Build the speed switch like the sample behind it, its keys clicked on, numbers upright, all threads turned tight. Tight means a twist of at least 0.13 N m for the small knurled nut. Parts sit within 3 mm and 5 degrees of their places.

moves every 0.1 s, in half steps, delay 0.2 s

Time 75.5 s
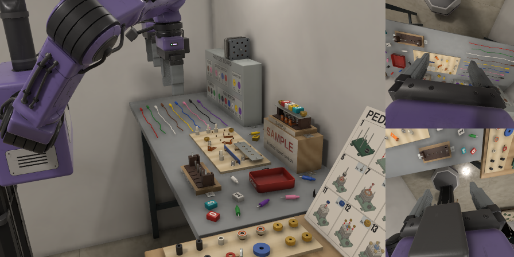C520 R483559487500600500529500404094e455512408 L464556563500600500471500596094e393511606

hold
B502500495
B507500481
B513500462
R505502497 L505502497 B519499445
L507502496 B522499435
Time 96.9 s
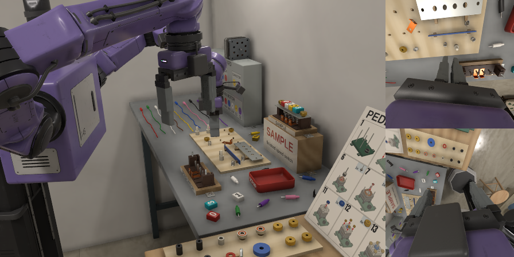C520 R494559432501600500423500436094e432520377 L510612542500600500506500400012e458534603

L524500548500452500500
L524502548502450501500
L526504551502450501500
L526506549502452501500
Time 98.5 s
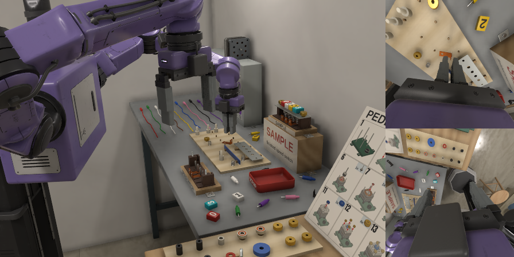C520 R494559432501600500423500436094e432520377 L524622569500600500584500446012e455541610

hold
L501516498
L501534498
L499546498
L500542500
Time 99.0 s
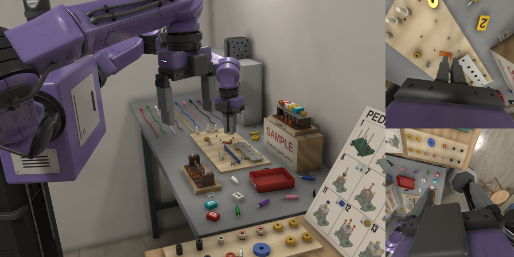C520 R494559432501600500423500436094e432520377 L524622569500600500584500446012e455542610

L500528500
hold
hold
hold
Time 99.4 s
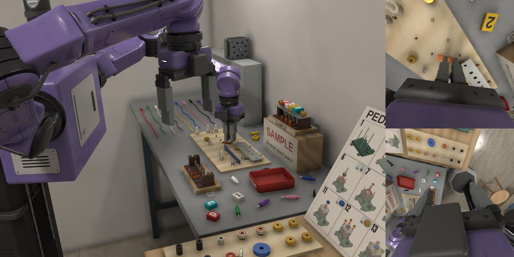C520 R494559432501600500423500436094e432520377 L524630568500600500584500446012e457544609

L500500500500500500488
hold
hold
hold
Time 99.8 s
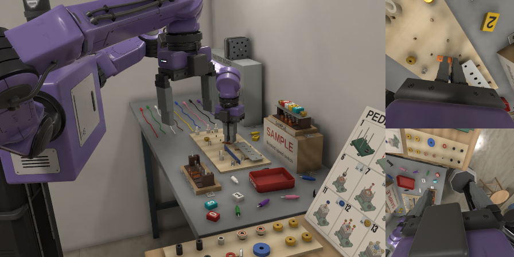C520 R494559432501600500423500436094e432520377 L524630568500600500584500446001e457544609

L498496499
L498476499
L500456500500508500500
L500456500500546500500
L500472500500592500500
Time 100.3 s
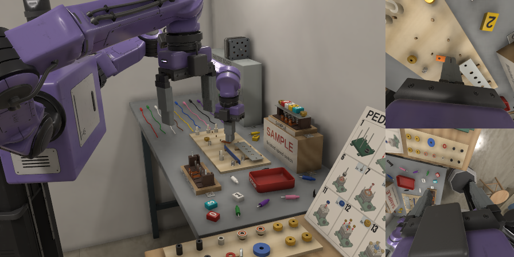C520 R494559432501600500423500436094e432520377 L523628568500600500584500446001e456544609

L500488500500624500500
L500494500500636500500
L500494500500638500500
L498490499501632498500
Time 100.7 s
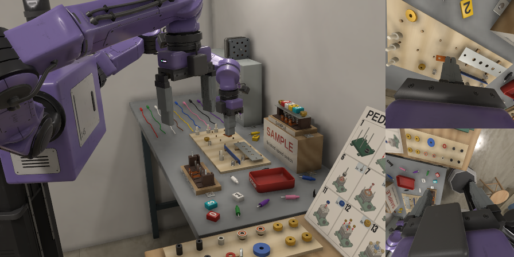C520 R494559432501600500423500436094e432520377 L524623568500600500545500411001e455541609

L496470491501596498500
L489448478500556500500
L477436448500536500500
L462440419500536500500
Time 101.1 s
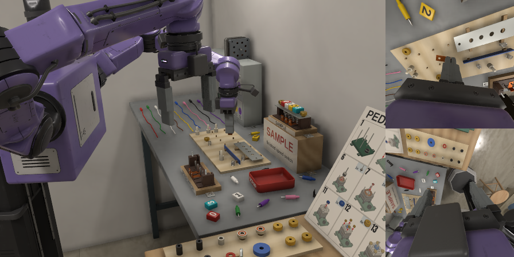C520 R494559432501600500423500436094e432520377 L523621568500600500480500402001e455540609

L452458396500544500500
L448474386500546500500
L447490384499548502500
L447496384500548500500
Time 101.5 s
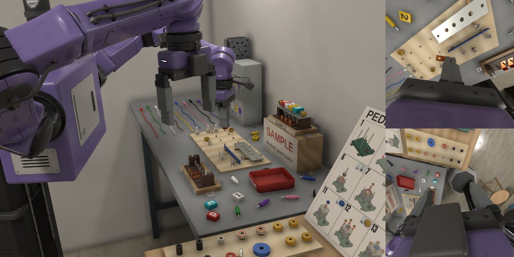C520 R493559432501600500423500436094e432520377 L517611554501600500455500411001e454535607

L446500386500548500500
L446500386500548500500
L447500384499548502500
L447502384499548502500
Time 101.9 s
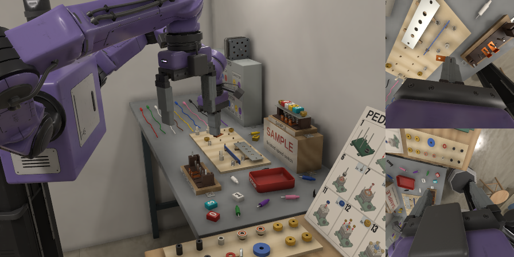C520 R494559432501600500423500436094e432520377 L509610536501600500434501425001e460531599

L447504384498548501500
L446508386498546499500
L448520393498544499500
L456532403498540499500
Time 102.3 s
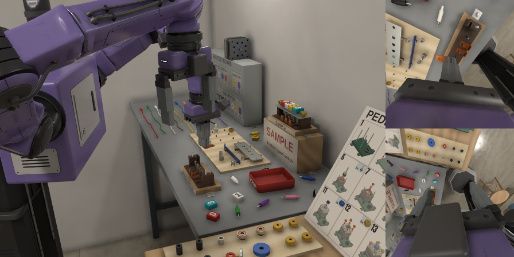C520 R494559432501600500423500436094e432520377 L499610513500600500413500451001e467529588

L472542434498528499500
L486544467
L498532493
hold
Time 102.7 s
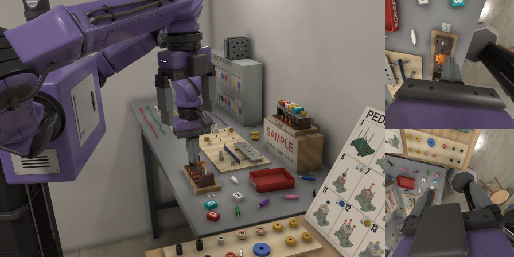C520 R493559432501600500423500436094e432520377 L492615499500600500405500470001e473530575

hold
hold
hold
hold
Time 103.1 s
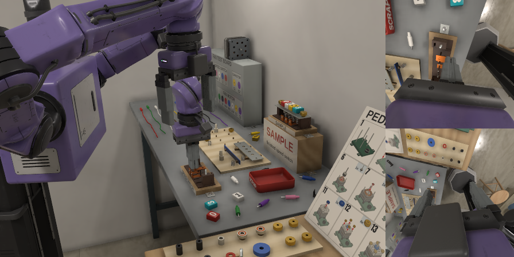C520 R494559432501600500423500436094e432520377 L492619498500600500404500471001e474532574

hold
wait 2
L498504499
L498508499
L498514499
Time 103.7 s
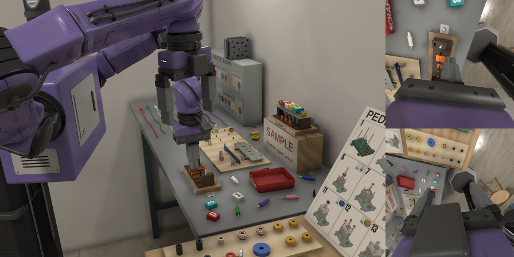C520 R494559432501600500423500436094e432520377 L492619498500600500404500471001e474532574

L500518500
L500524500
L500530500
L500534500
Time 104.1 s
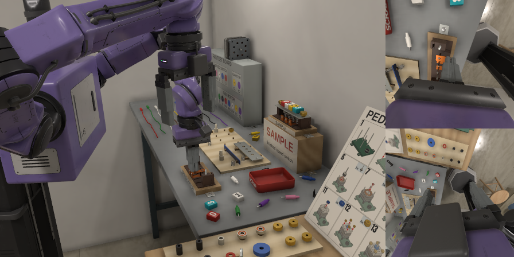C520 R494559432501600500423500436094e432520377 L492621498500600500404500471001e475533573

L500534500
L500524500
L500512500
hold
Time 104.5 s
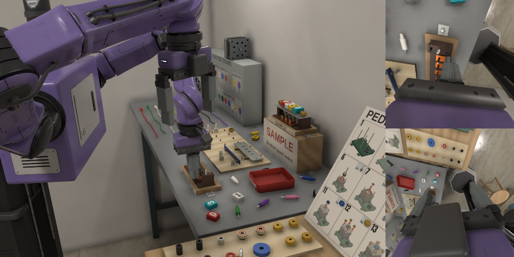C520 R494559432501600500423500436094e432520377 L492627498500600500404500471001e476536572

hold
hold
L500502500500500500512
hold
hold
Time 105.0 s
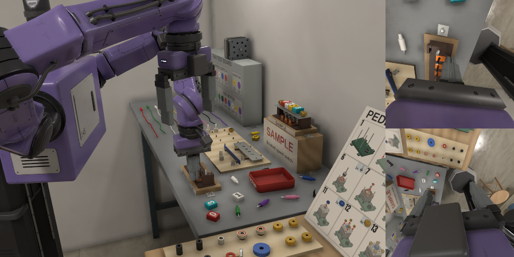C520 R493559432501600500423500436094e432520377 L492628498500600500404500471001e476537572

hold
L500492500
L500458500
L502424507
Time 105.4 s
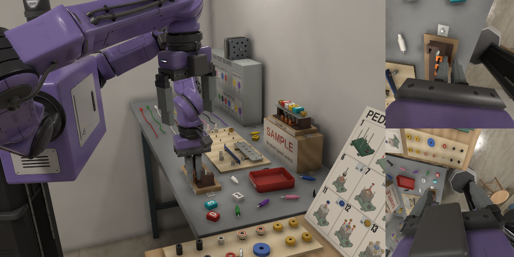C520 R494559432501600500423500436094e432520377 L492628497500600500404500471013e476537572

L514414533
L528430564
L541458592
L548478606
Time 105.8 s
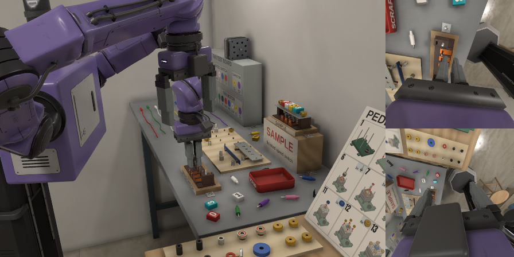C520 R494559432501600500423500436094e432520377 L493616500501600500404501471013e473532575

L550492611
L550498613
L550502611
L550508611
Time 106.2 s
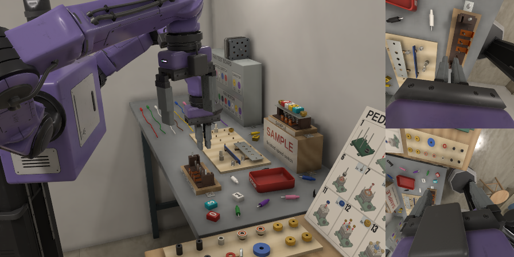C520 R494559432501600500423500436094e432520377 L501612518500600499404500471013e467530589

L548522606
L544534597
L532546571
L521548545
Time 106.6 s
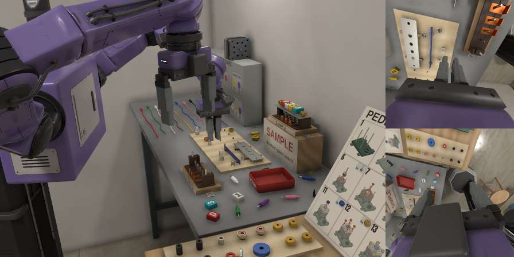C520 R494559432501600500423500436094e432520377 L509614537500600499404500471013e460533600

L509536519
hold
hold
hold
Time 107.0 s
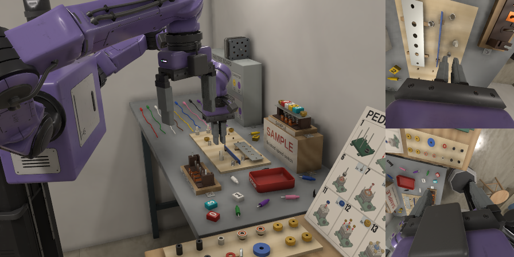C520 R494559432501600500423500436094e432520377 L513622545500600500404500471013e459537603

hold
hold
L500500500
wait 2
L501518502500500500509
L503536503
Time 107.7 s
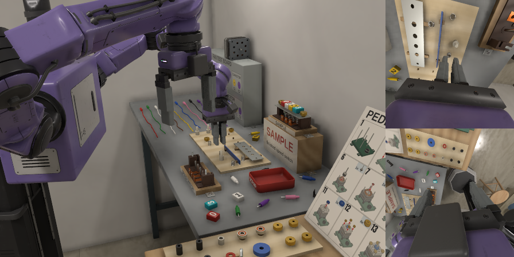C520 R494559432501600500423500436094e432520377 L513622545500600500404500471013e459537603

L503548503
L504542501
L502528501
hold
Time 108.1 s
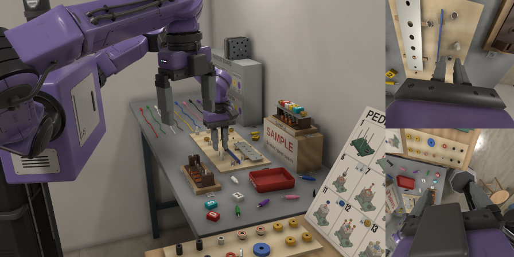C520 R494559432501600500423500436094e432520377 L513628546500600500404500471022e461539603

hold
hold
hold
L500500500500500500484
hold
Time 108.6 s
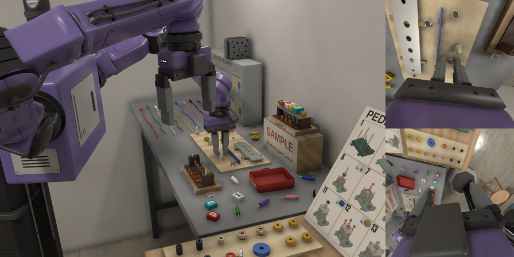C520 R494559432501600500423500436094e432520377 L514630546500600500404500471022e462540602

hold
hold
L500480500
L500448500
L494416492
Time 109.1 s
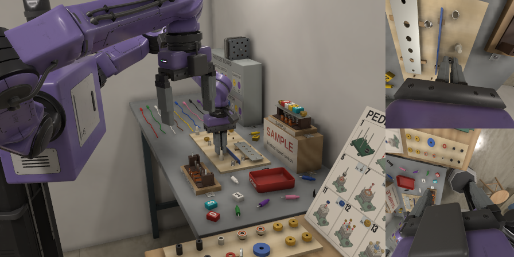C520 R494559432501600500423500436094e432520377 L514630546500600500404500471010e462540602

L480400476
L462412450
L445436427
L433468411
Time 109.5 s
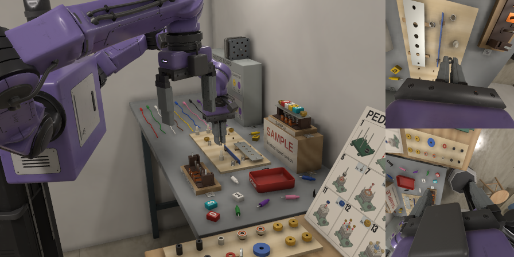C520 R494559432501600500423500436094e432520377 L513619544501600500404501471010e459536603

L427488403
L429508404
L433526411
L450540432
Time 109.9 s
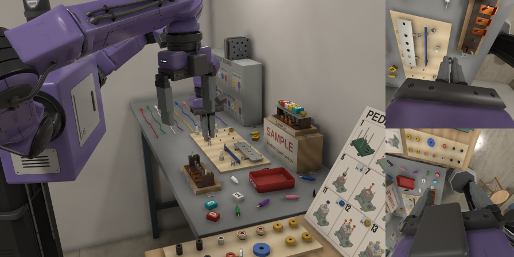C520 R494559432501600500423500436094e432520377 L502610530501600500404501471010e460530599

L471548461
L489540487
hold
L499508502
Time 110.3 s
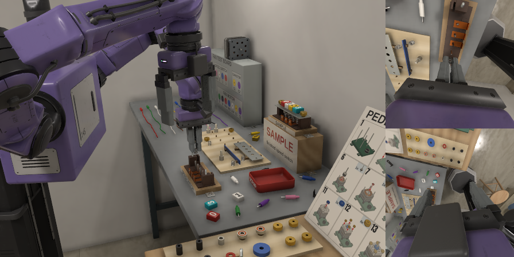C520 R493559432501600500423500436094e432520377 L493616518500600500404501471010e466531591

hold
hold
hold
hold
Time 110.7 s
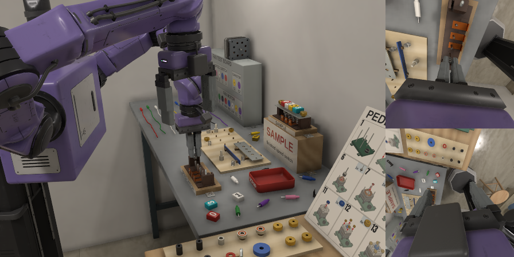C520 R494559432501600500423500436094e432520377 L493619517500600500404500471010e467532591

hold
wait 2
L500504500
L501510498
L500514500
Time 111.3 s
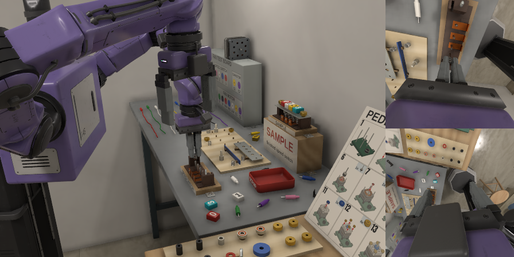C520 R494559432501600500423500436094e432520377 L493619517500600500404500471010e467532591

L500516500
L500522500
L500528500
L500534500
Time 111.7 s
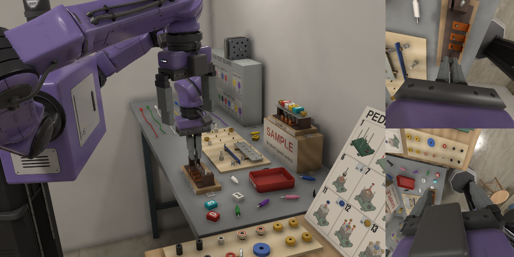C520 R494559432501600500423500436094e432520377 L493621517500600500404500471010e467533590

L500532500
L500522500
hold
hold
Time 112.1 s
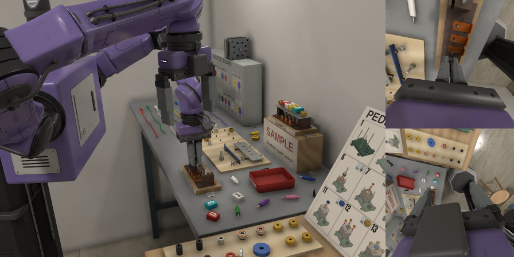C520 R494559432501600500423500436094e432520377 L493626517500600500404500471010e469535590

L500502500500500500510
L500502500500500500509
hold
hold
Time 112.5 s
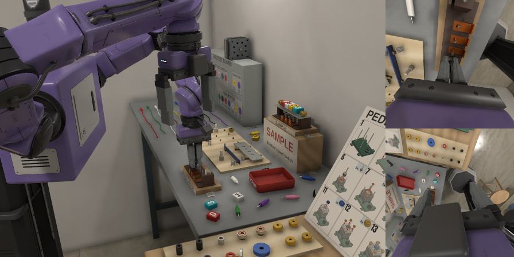C520 R493559432501600500423500436094e432520377 L493627517501600500404500471010e469536589

L498492499
L500460500
L500426506
L509416536
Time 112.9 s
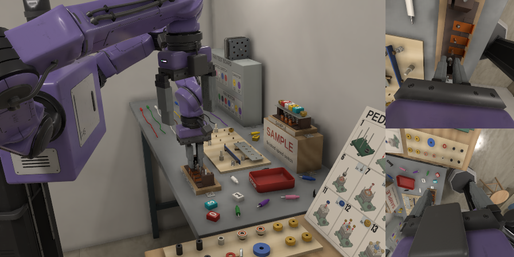C520 R494559432501600500423500436094e432520377 L493627517501600500404500471019e469536589

L515430568
L523458599
L527478615
L529492622
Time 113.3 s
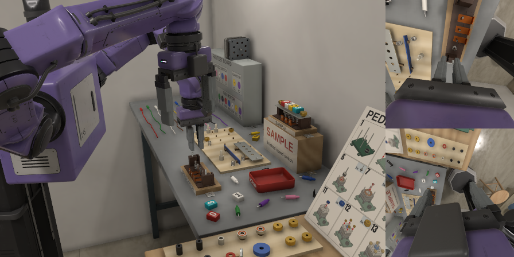C520 R493559432501600500423500436094e432520377 L494614524501600500404501471019e463531595

L529500622
L527504619
L527510619
L528522618
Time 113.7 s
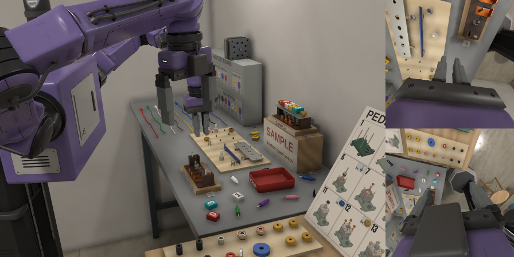C520 R494559432501600500423500436094e432520377 L499612545501600499404500471019e452533608

L526536609
L519546582
L511550551
L504536522
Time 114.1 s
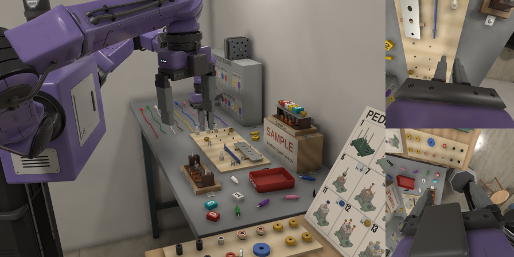C520 R493559432501600500423500436094e432520377 L503616564501600499404500471019e442538617

hold
L501504502
hold
hold
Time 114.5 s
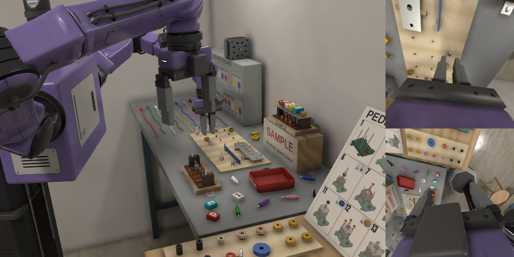C520 R494559432501600500423500436094e432520377 L504622569500600500404500471019e441541618

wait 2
L502518499500500500503
L505536497
L504548499
L502542499
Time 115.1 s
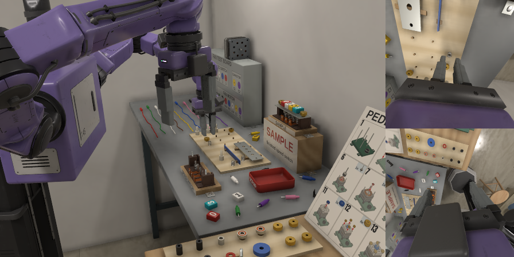C520 R494559432501600500423500436094e432520377 L505622569501600500404500471022e442541618

L500528500
L500512500500500500500
hold
hold
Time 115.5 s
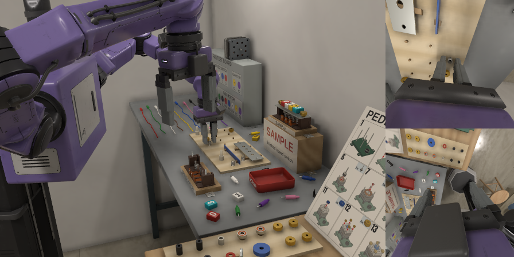C520 R494559432501600500423500436094e432520377 L505630569500600500404500471022e444543617

hold
L500500500500500500484
hold
hold
hold
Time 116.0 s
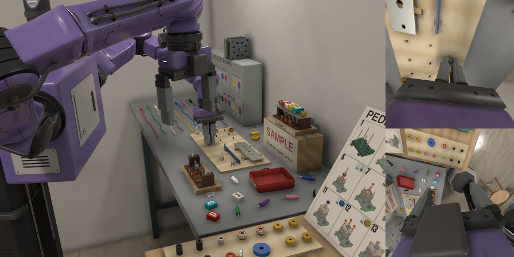C520 R494559432501600500423500436094e432520377 L505630569500600500404500471010e445543617

L500498500
L500484500
L499464498
L495432486
L494410469
L488408437
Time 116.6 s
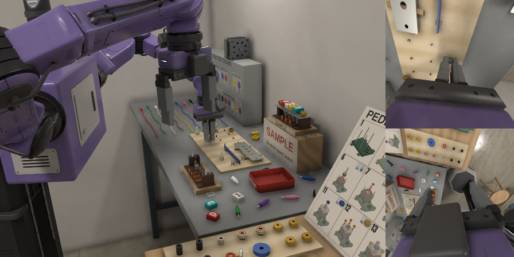C520 R494559432501600500423500436094e432520377 L505627568500600500404500471010e444542617

L482426408
L478454384
L475476373
L473492370
